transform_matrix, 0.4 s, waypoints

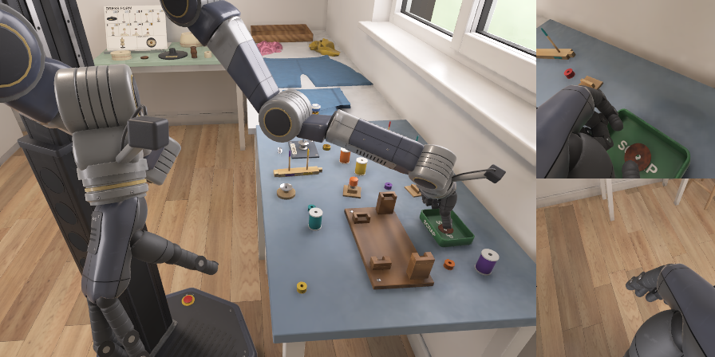R 347 -275 254, 52 20 -83, -15 -94 -32, 96, tips 15 -12 123, 21 106 124, 4 106 125, -13 107 122, -28 104 102. L 667 293 40, 31 1 -95, 2 -100 0, 22, tips 16 -21 106, 17 -72 108, 6 -44 72, -10 -40 63, -22 -40 56. Base. Camera 533 -447 591, -33 75 -57, 92 40 -1
right matrix: 0.838 -0.149 0.524 0.347 -0.289 -0.937 0.196 -0.275 0.462 -0.316 -0.829 0.254; gripper: 0.096; thumb: 0.015 -0.012 0.123; index: 0.021 0.106 0.124; middle: 0.004 0.106 0.125; ring: -0.013 0.107 0.122; little: -0.028 0.104 0.102
left matrix: 0.951 0.019 0.310 0.667 0.018 -1.000 0.008 0.293 0.310 -0.002 -0.951 0.040; gripper: 0.022; thumb: 0.016 -0.021 0.106; index: 0.017 -0.072 0.108; middle: 0.006 -0.044 0.072; ring: -0.010 -0.040 0.063; little: -0.022 -0.040 0.056
base: 0.000 0.000 0.000

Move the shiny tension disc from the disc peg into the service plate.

left matrix: 0.824 -0.297 0.482 0.535 -0.256 -0.955 -0.152 0.265 0.505 0.002 -0.863 0.090; middle: 0.006 -0.044 0.074; ring: -0.010 -0.040 0.066; little: -0.022 -0.040 0.059
